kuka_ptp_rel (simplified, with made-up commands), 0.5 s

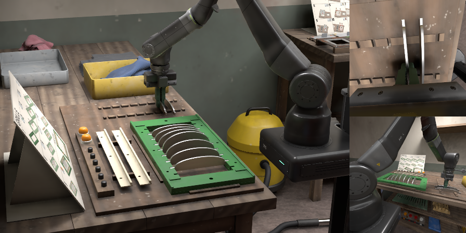R joints 38 48 79 0 53 51, 449 -388 894, 0 0 -100, -100 -1 0, 5. Torso joints 469. Base. Camera 968 1551 1625, -26 -89 -36, -96 28 0

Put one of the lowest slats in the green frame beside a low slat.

PTP_REL {A1 -0.64, A2 -5.13, A3 -0.92, A4 0.00, A5 6.05, A6 -0.11}
GRIP(0.4)
